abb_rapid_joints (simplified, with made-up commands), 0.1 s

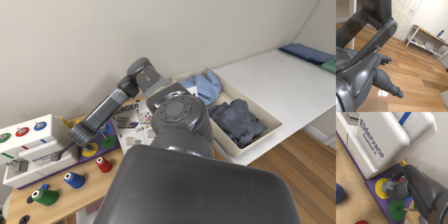R joints 68 56 -100 110 26 -68 96, 459 -286 832, 1 -3 -100, 93 -37 2, 22, tips 16 28 124, 24 65 125, 7 65 125, -10 43 56, -22 42 51. L joints 1 22 -46 31 60 -90 -103, -82 334 552, -77 44 -47, 51 86 -3, 96, tips 15 12 123, 21 -106 124, 4 -106 125, -13 -107 122, -28 -104 102. Torso joints 343. Base. Head -77 49. Camera 13 -77 1432, 14 -64 -75, -98 -22 1
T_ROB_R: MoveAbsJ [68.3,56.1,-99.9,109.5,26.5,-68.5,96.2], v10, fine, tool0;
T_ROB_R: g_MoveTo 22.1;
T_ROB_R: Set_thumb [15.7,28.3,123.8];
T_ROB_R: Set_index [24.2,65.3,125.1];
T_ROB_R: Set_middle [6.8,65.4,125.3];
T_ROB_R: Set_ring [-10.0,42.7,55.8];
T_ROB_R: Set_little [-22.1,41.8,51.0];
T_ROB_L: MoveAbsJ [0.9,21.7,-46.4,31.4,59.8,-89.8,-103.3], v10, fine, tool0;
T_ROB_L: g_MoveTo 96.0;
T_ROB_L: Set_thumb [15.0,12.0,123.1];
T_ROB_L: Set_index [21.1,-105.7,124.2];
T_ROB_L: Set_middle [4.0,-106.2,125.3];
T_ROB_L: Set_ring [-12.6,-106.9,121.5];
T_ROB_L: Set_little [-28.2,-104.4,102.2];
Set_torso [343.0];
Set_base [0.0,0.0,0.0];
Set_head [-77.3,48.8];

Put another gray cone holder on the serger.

T_ROB_R: MoveAbsJ [67.3,55.7,-100.0,108.6,25.4,-67.7,96.7], v80, fine, tool0;
T_ROB_R: g_MoveTo 7.1;
T_ROB_R: Set_thumb [17.6,53.9,114.1];
T_ROB_R: Set_index [22.1,52.5,121.1];
T_ROB_R: Set_middle [6.1,52.4,120.1];
T_ROB_R: Set_ring [-10.0,42.9,55.5];
T_ROB_R: Set_little [-21.7,41.9,51.2];
T_ROB_L: MoveAbsJ [0.9,21.6,-46.4,31.2,59.8,-89.8,-103.4], v10, fine, tool0;
Set_head [-77.1,48.7];
